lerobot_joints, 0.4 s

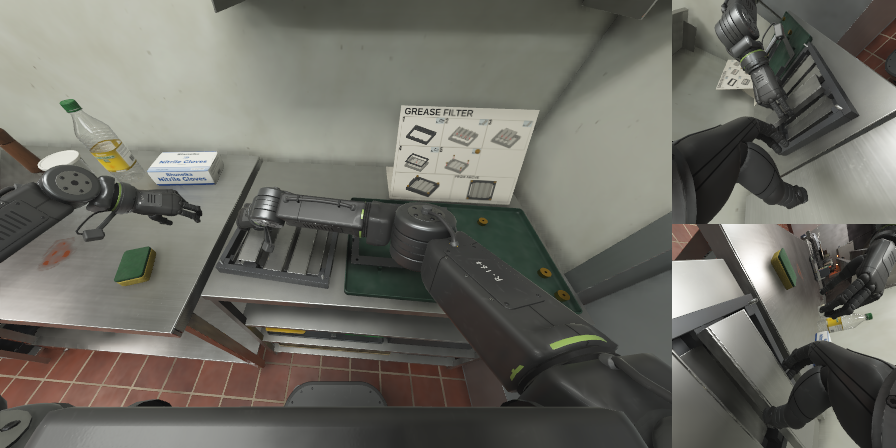R joints 71 -7 -89 69 47 -48 -3, 528 221 73, 43 -7 -90, 15 99 0, 45, tips 12 10 104, 20 67 105, 5 67 105, -9 35 47, -18 35 43. L joints 42 79 -46 95 111 -57 -79, 502 393 137, 33 9 -94, -25 97 0, 54, tips 12 -6 105, 20 -72 105, 5 -72 105, -9 -34 56, -18 -33 50. Torso joints 788. Base. Head 0 50. Camera 131 3 573, 63 0 -77, 0 -100 0
{"right_j1.pos": 70.5, "right_j2.pos": -7.2, "right_j3.pos": -89.2, "right_j4.pos": 69.2, "right_j5.pos": 46.7, "right_j6.pos": -47.7, "right_j7.pos": -3.2, "right_grip.pos": 55, "right_thumb_x.pos": 12.3, "right_thumb_y.pos": 10.2, "right_thumb_z.pos": 104.4, "right_index_x.pos": 19.8, "right_index_y.pos": 67.3, "right_index_z.pos": 105.2, "right_middle_x.pos": 4.8, "right_middle_y.pos": 67.2, "right_middle_z.pos": 105.2, "right_ring_x.pos": -8.8, "right_ring_y.pos": 35.5, "right_ring_z.pos": 47.1, "right_little_x.pos": -18.1, "right_little_y.pos": 34.8, "right_little_z.pos": 43.0, "left_j1.pos": 42.4, "left_j2.pos": 79.2, "left_j3.pos": -45.7, "left_j4.pos": 95.0, "left_j5.pos": 110.9, "left_j6.pos": -56.9, "left_j7.pos": -78.8, "left_grip.pos": 66, "left_thumb_x.pos": 12.3, "left_thumb_y.pos": -5.9, "left_thumb_z.pos": 104.8, "left_index_x.pos": 19.7, "left_index_y.pos": -72.1, "left_index_z.pos": 105.4, "left_middle_x.pos": 4.9, "left_middle_y.pos": -72.0, "left_middle_z.pos": 105.1, "left_ring_x.pos": -8.6, "left_ring_y.pos": -34.1, "left_ring_z.pos": 55.6, "left_little_x.pos": -18.1, "left_little_y.pos": -32.6, "left_little_z.pos": 49.9, "t1.pos": 787.7, "forward.pos": 0.0, "left.pos": 0.0, "turn_left.pos": 0.0, "pan.pos": 0.0, "tilt.pos": 50.4}

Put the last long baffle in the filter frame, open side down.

{"right_j1.pos": 69.5, "right_j2.pos": -7.8, "right_j3.pos": -89.8, "right_j4.pos": 68.0, "right_j5.pos": 44.8, "right_j6.pos": -46.8, "right_j7.pos": -2.5, "right_grip.pos": 37, "right_thumb_x.pos": 13.1, "right_thumb_y.pos": 33.5, "right_thumb_z.pos": 100.4, "right_index_x.pos": 18.9, "right_index_y.pos": 55.9, "right_index_z.pos": 103.6, "right_middle_x.pos": 5.2, "right_middle_y.pos": 54.8, "right_middle_z.pos": 101.5, "right_ring_x.pos": -9.0, "right_ring_y.pos": 35.7, "right_ring_z.pos": 46.8, "right_little_x.pos": -17.8, "right_little_y.pos": 34.9, "right_little_z.pos": 43.1, "left_j1.pos": 42.4, "left_j2.pos": 79.2, "left_j3.pos": -45.7, "left_j4.pos": 95.0, "left_j5.pos": 110.9, "left_j6.pos": -56.9, "left_j7.pos": -78.8, "left_grip.pos": 66, "left_thumb_x.pos": 12.3, "left_thumb_y.pos": -6.1, "left_thumb_z.pos": 104.8, "left_index_x.pos": 19.7, "left_index_y.pos": -72.5, "left_index_z.pos": 105.4, "left_middle_x.pos": 5.0, "left_middle_y.pos": -72.6, "left_middle_z.pos": 105.1, "left_ring_x.pos": -8.7, "left_ring_y.pos": -33.8, "left_ring_z.pos": 54.9, "left_little_x.pos": -17.9, "left_little_y.pos": -32.6, "left_little_z.pos": 49.9, "t1.pos": 787.7, "forward.pos": -0.2, "left.pos": 0.3, "turn_left.pos": 0.0, "pan.pos": 0.1, "tilt.pos": 50.4}
